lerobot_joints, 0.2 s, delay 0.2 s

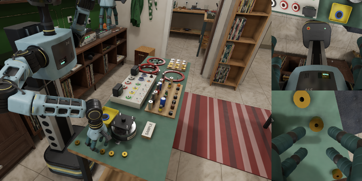R joints 98 70 -117 99 -90 71 -32, 458 -375 44, 0 0 -100, -49 -87 0, 30, tips 19 -23 131, 19 24 131, -19 23 131, -19 -23 131. L joints 154 -6 -128 47 -18 111 -46, 412 0 510, 0 0 -100, 0 -100 0, 112, tips 19 66 131, 19 -66 131, -19 -66 131, -19 66 131. Torso joints 675. Base. Camera 702 -811 680, -14 82 -56, 98 19 3
{"right_j1.pos": 98.2, "right_j2.pos": 69.5, "right_j3.pos": -117.0, "right_j4.pos": 98.6, "right_j5.pos": -90.2, "right_j6.pos": 70.5, "right_j7.pos": -32.1, "right_grip.pos": 27, "right_thumb_x.pos": 18.6, "right_thumb_y.pos": -23.2, "right_thumb_z.pos": 131.3, "right_index_x.pos": 18.6, "right_index_y.pos": 23.5, "right_index_z.pos": 131.1, "right_middle_x.pos": -18.6, "right_middle_y.pos": 22.8, "right_middle_z.pos": 131.1, "right_ring_x.pos": -18.6, "right_ring_y.pos": -23.0, "right_ring_z.pos": 130.8, "left_j1.pos": 153.8, "left_j2.pos": -6.0, "left_j3.pos": -127.6, "left_j4.pos": 47.0, "left_j5.pos": -18.4, "left_j6.pos": 110.9, "left_j7.pos": -46.2, "left_grip.pos": 100, "left_thumb_x.pos": 18.6, "left_thumb_y.pos": 66.1, "left_thumb_z.pos": 131.0, "left_index_x.pos": 18.6, "left_index_y.pos": -66.1, "left_index_z.pos": 131.0, "left_middle_x.pos": -18.6, "left_middle_y.pos": -66.1, "left_middle_z.pos": 131.0, "left_ring_x.pos": -18.6, "left_ring_y.pos": 66.1, "left_ring_z.pos": 131.0, "t1.pos": 675.1, "forward.pos": 0.0, "left.pos": 0.0, "turn_left.pos": 0.0}

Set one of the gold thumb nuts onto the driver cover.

{"right_j1.pos": 95.6, "right_j2.pos": 68.2, "right_j3.pos": -117.6, "right_j4.pos": 97.0, "right_j5.pos": -90.8, "right_j6.pos": 67.5, "right_j7.pos": -32.0, "right_grip.pos": 27, "right_thumb_x.pos": 18.6, "right_thumb_y.pos": -22.7, "right_thumb_z.pos": 131.2, "right_index_x.pos": 18.6, "right_index_y.pos": 23.6, "right_index_z.pos": 131.1, "right_middle_x.pos": -18.6, "right_middle_y.pos": 22.3, "right_middle_z.pos": 131.0, "right_ring_x.pos": -18.6, "right_ring_y.pos": -23.1, "right_ring_z.pos": 130.7, "left_j1.pos": 153.8, "left_j2.pos": -6.0, "left_j3.pos": -127.6, "left_j4.pos": 47.0, "left_j5.pos": -18.4, "left_j6.pos": 110.9, "left_j7.pos": -46.2, "left_grip.pos": 100, "left_thumb_x.pos": 18.6, "left_thumb_y.pos": 66.1, "left_thumb_z.pos": 131.0, "left_index_x.pos": 18.6, "left_index_y.pos": -66.1, "left_index_z.pos": 131.0, "left_middle_x.pos": -18.6, "left_middle_y.pos": -66.1, "left_middle_z.pos": 131.0, "left_ring_x.pos": -18.6, "left_ring_y.pos": 66.1, "left_ring_z.pos": 131.0, "t1.pos": 675.1, "forward.pos": 0.0, "left.pos": 0.0, "turn_left.pos": 0.0}
